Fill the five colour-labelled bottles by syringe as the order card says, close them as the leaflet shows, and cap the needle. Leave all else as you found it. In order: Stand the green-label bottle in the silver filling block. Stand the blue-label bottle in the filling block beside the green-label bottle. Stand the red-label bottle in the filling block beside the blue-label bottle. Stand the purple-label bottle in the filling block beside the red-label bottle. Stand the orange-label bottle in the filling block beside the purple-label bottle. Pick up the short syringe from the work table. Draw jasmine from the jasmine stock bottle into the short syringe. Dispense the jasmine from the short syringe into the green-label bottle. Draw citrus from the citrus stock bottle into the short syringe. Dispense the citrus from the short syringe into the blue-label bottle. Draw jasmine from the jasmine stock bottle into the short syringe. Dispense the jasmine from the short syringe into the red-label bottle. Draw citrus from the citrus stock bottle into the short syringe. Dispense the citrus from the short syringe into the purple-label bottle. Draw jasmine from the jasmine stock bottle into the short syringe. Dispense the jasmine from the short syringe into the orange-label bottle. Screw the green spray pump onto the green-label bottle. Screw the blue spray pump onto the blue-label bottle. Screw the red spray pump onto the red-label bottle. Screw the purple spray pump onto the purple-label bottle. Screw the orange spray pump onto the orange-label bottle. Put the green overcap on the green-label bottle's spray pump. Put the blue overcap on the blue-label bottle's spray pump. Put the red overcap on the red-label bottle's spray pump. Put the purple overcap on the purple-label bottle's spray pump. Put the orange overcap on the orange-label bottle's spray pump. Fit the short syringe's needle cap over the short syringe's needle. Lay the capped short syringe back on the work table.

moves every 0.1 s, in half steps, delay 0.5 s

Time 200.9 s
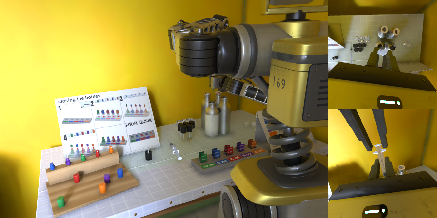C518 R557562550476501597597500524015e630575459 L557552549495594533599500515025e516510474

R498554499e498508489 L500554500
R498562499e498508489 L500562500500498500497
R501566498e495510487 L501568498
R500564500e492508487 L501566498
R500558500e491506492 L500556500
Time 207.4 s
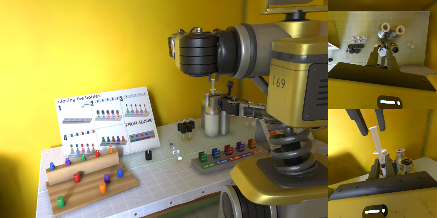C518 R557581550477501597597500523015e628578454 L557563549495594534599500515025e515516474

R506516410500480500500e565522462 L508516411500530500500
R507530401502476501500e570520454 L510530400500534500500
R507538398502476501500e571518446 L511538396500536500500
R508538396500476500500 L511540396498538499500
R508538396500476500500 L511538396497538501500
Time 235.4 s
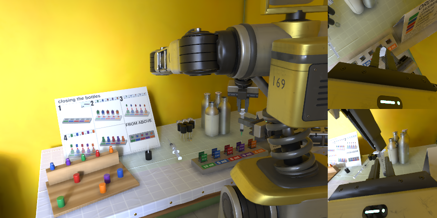C518 R576594492445502583583500555015e671580416 L577585492512594532593500464015e498530470

R501500498 L500494500
R500478500 L500474500
R499452504500502500500e507494507 L499450504
R493438524500504500500e496500524 L491438523500494500500
R484438548500508500500e478510543 L483438546500488500500
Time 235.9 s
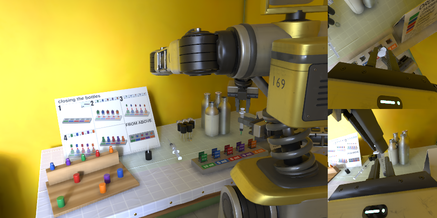C518 R576594492445501583583500555015e670580416 L577585492512594532593500464025e498530470

R476444571500512500500e457518560 L476444571500482500500
R470452586500516500500e443518570 L469452588500478500500
R469456595500516500500 L467456594500476500500
R469456595500516500500 L467456594500474500500
R470456593498516499500 L467454594500474500500
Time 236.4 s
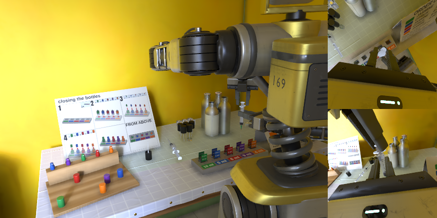C518 R575585494446501584584500554015e671579418 L576576494512594533594500465025e498525470

R470456593498516499500e429488572 L467456594500476500500
R469456595500518500500e427480571 L467456594502476501500
R470458593500518500500 L467456594502476501500
R471464589500516500500 L468462589503478499500
R475474580500514500500 L473472578503480499500
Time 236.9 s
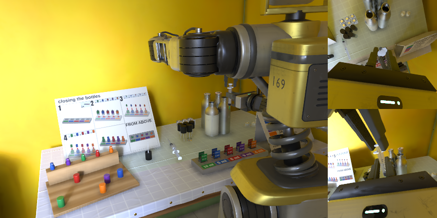C518 R568572517458501591591500542015e655583436 L568563516505594534599500485025e499517471

R483502554500508500500 L481500552502486501500
R492526526500504500500 L491524528502492501500
R499524509 L498524511
hold
hold
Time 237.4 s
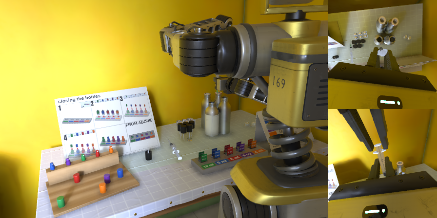C518 R559560542472501596596500528015e634578454 L559551542497594533600500508025e510510473

hold
R501520498 L500520500
R501542498e503506492 L500538500
R498556499 L500554500
R500562500 L500562500500500500497
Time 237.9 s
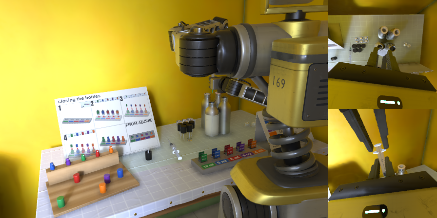C518 R556562550477501597597500523015e628576457 L557553549495594534599500515025e516511474

R498568499 L500568500
R498566499 L500566500
R500558500 L501556498
R500544500 L501544498
R501524498 L500524500
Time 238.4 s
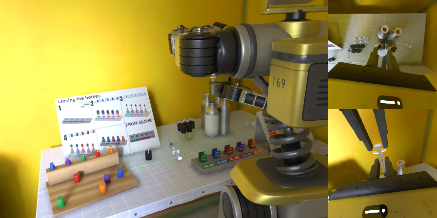C518 R557570550477501597597500523015e628577455 L557560549495594534599500515025e515514474

hold
hold
L501500498500500500486
hold
hold
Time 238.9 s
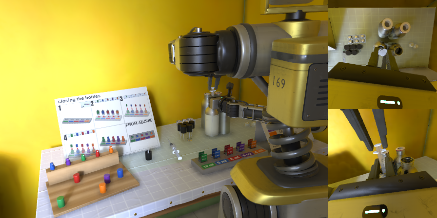C518 R556586550477501597597500523015e626579452 L557576549494594534599500515022e515522474

hold
hold
R501504503 L499496502
R501508503 L499494502
R502512501 L500490500
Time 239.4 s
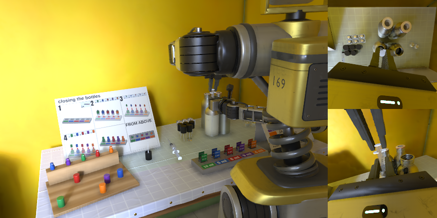C518 R556587550476501597597500524015e626579452 L557577549495594534599500515015e515523474

L501486498
R503514499 L501486498
R503514499 L500486500
L500486500
L500486500
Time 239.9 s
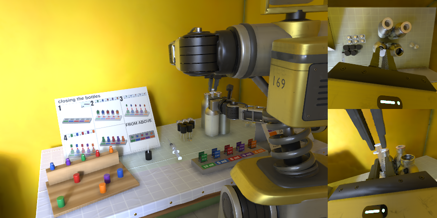C518 R556587550476500597597500524015e626579452 L557577549495594534599500515015e515523474

L502486501
hold
L500488500
L500488500
hold
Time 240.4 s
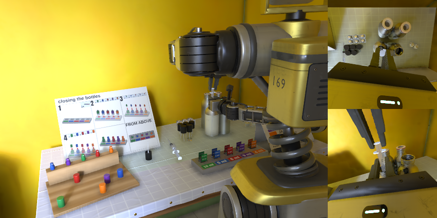C518 R556587550476499597597500524015e625579452 L556576549494594534599500515015e515522474

L501484498
hold
hold
hold
hold
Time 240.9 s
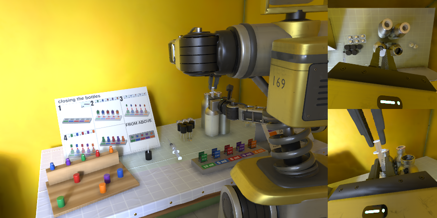C518 R556587550476499597597500524015e625579452 L557575549495594534599500515015e515521474

L500486500
R501514498 L500482500
L500482500
L501486498
L501486498
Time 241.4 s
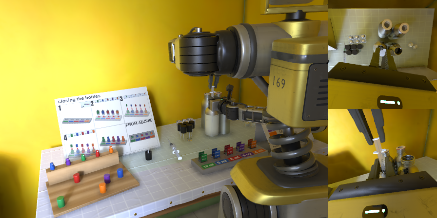C518 R556587550476499597597500524015e625579452 L557574549494594534599500515015e515521474

hold
R503516499
R503514499
R503510499 L500496500
R501508498 L500506500500500500510
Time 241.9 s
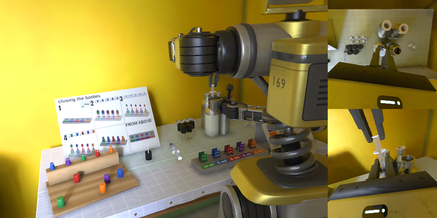C518 R556586550477499597597500523015e625579452 L557572549494594534599500515015e515520474

hold
hold
hold
R500494500 L498500499
R500474500e507498507 L500478500
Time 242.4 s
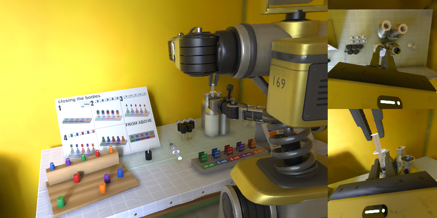C518 R556586550477500597597500523015e626579452 L557571549495594534599500515015e515519474

R500450500e510496510 L500450500
R500428500e508494513 L501430498
R502418501e507490515 L499420497
R500416500e505486518 L500416500
R503422495e508488517 L505422493500504500500
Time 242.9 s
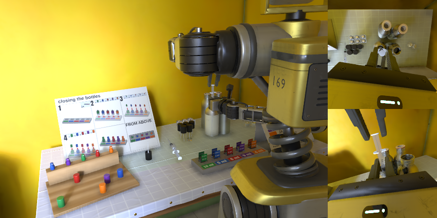C518 R556587550477501597597500523015e626579452 L557571549494594534599500515025e515520474

R521454469500498500500e532504495 L523456467496516499500
R541492441500494500500e559522470 L540492442493526500500e475508497
R550518423502492501500e574528449 L551520426493532500500
R553530420502492501500e578524439 L555532419493534500500
R554536418500492500500e578518435 L555536416492536502500
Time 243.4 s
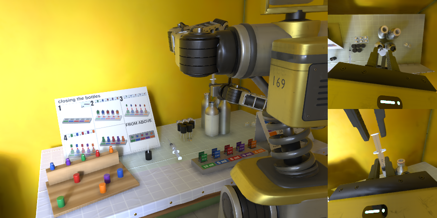C518 R556568550476501597597500524015e628577455 L557553549495594534599500515025e516510474

R554538418500492500500e579512430 L555538416490536500500
R554538418500492500500e577504427 L555538419490536500500
R554538418502492501500e576496424 L555536419492536502500
R555538416502494501500e576488424 L556536417492536504500
R554538418500492500500e574478424 L554536418492534504500
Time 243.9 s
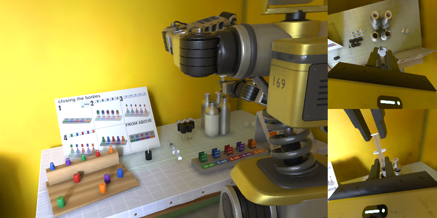C518 R567565534471501596596500529015e643581447 L567550534502595530600500491025e510511473

R548538426500492500500e563474429 L548538426493532503500
R540542438502494501500e548474441 L540542438493526503500
R524546461 L526544462496516502500
R510544482500498500500 L511542483497508501500
R503528495 L503526495
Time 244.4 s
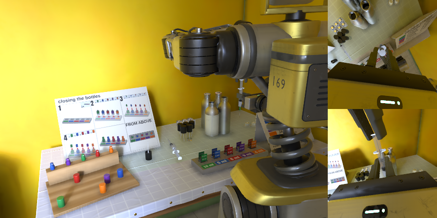C518 R582575512465501594594500535015e665582427 L582560511509597520591500458025e511517474

hold
hold
hold
R499514502 L499514502
R499528502 L499528502500500500497
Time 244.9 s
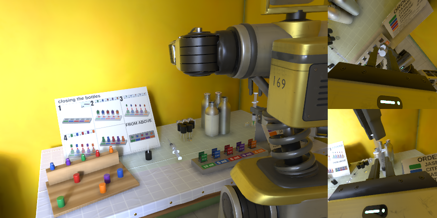C518 R590587498460501592592500540015e675577414 L591572497510599514580500441025e516523474

R499534502 L499532502
R500530500 L499528502
R500518500498500499500 L500518500
hold
hold
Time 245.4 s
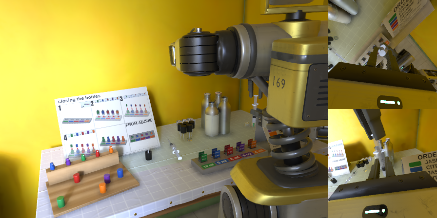C518 R591588498460501592592500540015e675577414 L591574497510599514581500441025e516524474

L500500500500500500486
hold
hold
hold
hold
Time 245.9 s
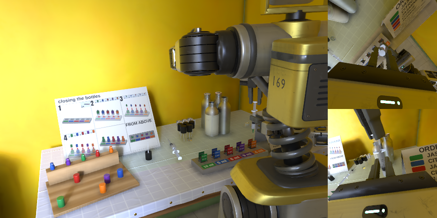C518 R590594498460502592592500540015e674578413 L591580497510599514580500441022e515527473

R500498500 L500504500
R500496500 L500508500
R500494500 L500512500
L500514500
R499492502502500501500 L498514499
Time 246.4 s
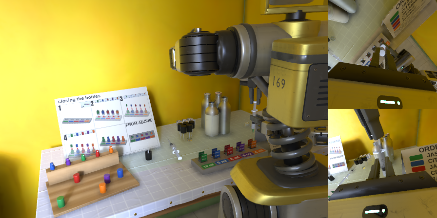C518 R590594498460502592592500540015e674578413 L591580497510599514581500441015e515527473

L498514499
L498514499
L498516499
L498516499
L498516499
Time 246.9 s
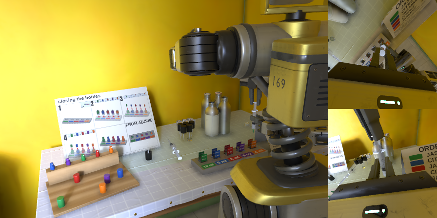C518 R591595498460503592592500540015e674578413 L591580498511598514580500441015e515527473

hold
hold
R500494500
hold
hold
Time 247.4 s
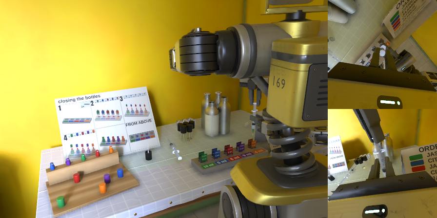C518 R591594498460503592592500540015e674578413 L591581498511598514580500441015e515527473

L498516499
L498520499
L498518499
L498516499
L498516499
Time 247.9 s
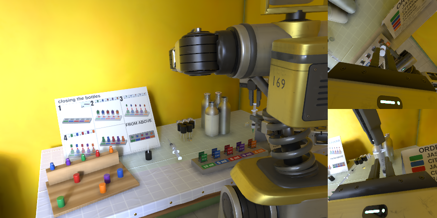C518 R590594498460502592592500540015e674578413 L591582498511598514580500441015e515528473

L498516499
L498516499
L498516499
L498516499
L498516499
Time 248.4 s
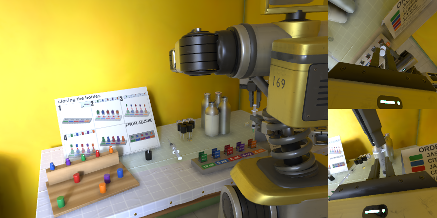C518 R591594498460503592592500540015e674578413 L591583498511598514580500441015e515528473

L498516499
R500496500
hold
hold
R498498499 L498510499
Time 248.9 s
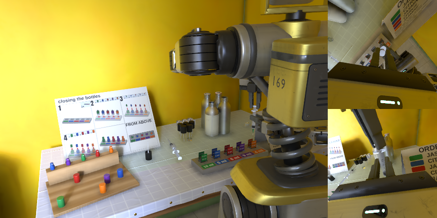C518 R591594498460503592592500540015e674578413 L591584498511598514580500441015e515529473

L498508499
L498506499
R501500498 L501502498500500500510
hold
hold
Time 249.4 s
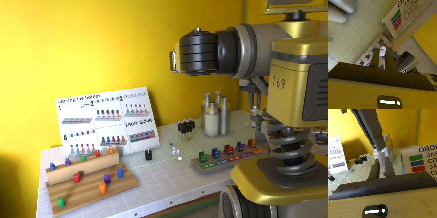C518 R591594498460503592592500540015e674578413 L591585498511598514580500441015e515529473

L500500500
L500496500500500500505
R500492500 L500482500
R500478500 L500468500500500500505
R500470500 L498460499
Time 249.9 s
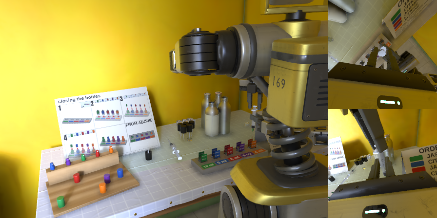C518 R590594498460501592592500540015e674578413 L591585498510598514580500441025e516529473

R500470500 L498458499500500500504
R500472500 L500460500
R500476500 L500466500
R500486500 L502480501
hold
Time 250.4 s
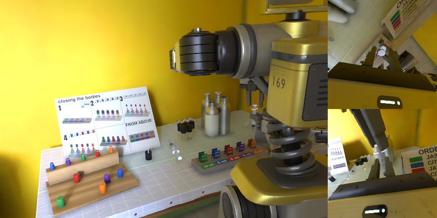C518 R590592498460502592592500540015e674577413 L591582498510598514580500441035e515527473

hold
hold
R503476502 L493478500500498500500
R509454508500502500500 L480456501500494500500
R523444523500506500500e519484525 L448462501500486500500
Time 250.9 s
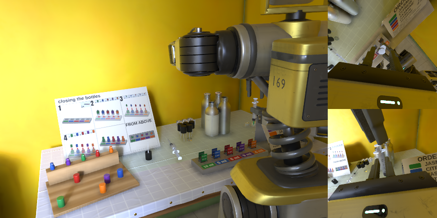C518 R590585498460502592592500540015e675577413 L591572498510598514580500441039e515523474

R541442540500508500500 L415482505497476501500
R555442554500512500500 L396494507497472501500
R565444561500514500500 L390500505497470501497e412512473
R571450566500516500500 L391502503497470501500e413514467
R575458568500516500500 L391502503499470502500e417504462
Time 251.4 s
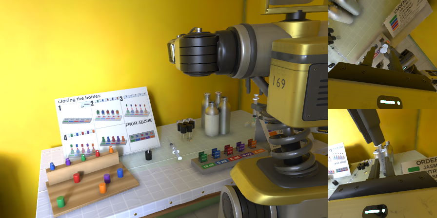C518 R592579500461502592592500539015e678575416 L588566498510598515582500443039e511519474

R577470572500516500500 L391502503499470502500
R578482573500516500500 L390502505497470501500
R578494573500514500500e516476519 L392502506497470501500
R576502569500514500500e510480517 L393502504499470502497
R564504556500512500500e504490512 L393502504499472502500
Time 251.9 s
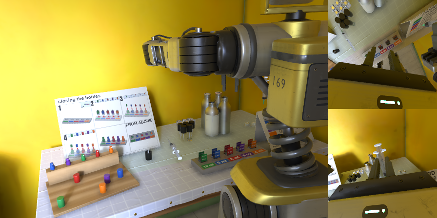C518 R607565514471502596596500529015e684568424 L563565499506599515594499465036e491521468

R547504542500508500500e500496510 L396502504497472501500
R526504522e500498507 L414502502497476501500
R508502506500502500500e499500502 L437500503499482502500
Re499500502 L467500502
R498500499 L490500500
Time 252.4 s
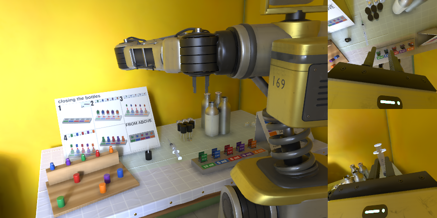C518 R630561535486502599599500514015e689560430 L530566500501599515600500495033e468521451

L500500500500500500500
hold
L497500498500496500500
L480510494499478497500
L461520486499458494500
